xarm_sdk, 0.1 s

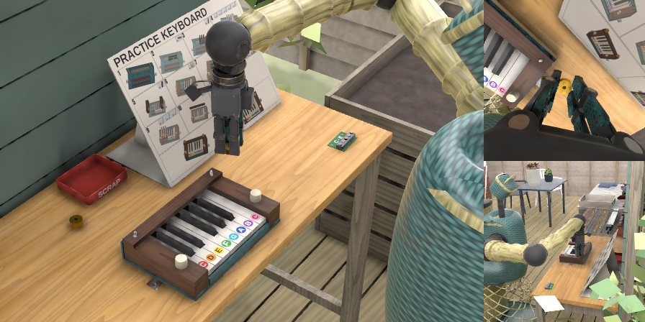R 603 -9 106, 0 0 -100, 43 -90 0, 23. Camera -190 1017 1049, 47 -64 -61, -80 -60 0
arm.set_servo_cartesian([603.3, -8.8, 106.3, -179.9, -0.1, 25.6])
arm.set_gripper_position(176)

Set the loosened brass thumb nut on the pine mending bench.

arm.set_servo_cartesian([602.9, -63.5, 92.7, -180.1, 0.4, 2.6])
arm.set_gripper_position(0)
